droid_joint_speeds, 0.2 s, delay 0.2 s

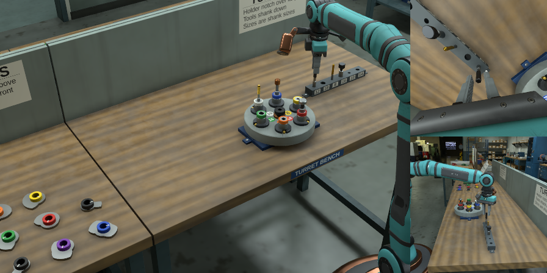R joints 11 7 91 0 81 -71, 722 -131 106, 1 0 -100, -87 50 -1, 25. Base. Camera -675 1038 1102, 72 -37 -59, -47 -88 -3

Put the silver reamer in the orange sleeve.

[0.00, 0.00, 0.00, 0.00, 0.00, 0.00, 0.77, 0.000, 0.000, 0.00]
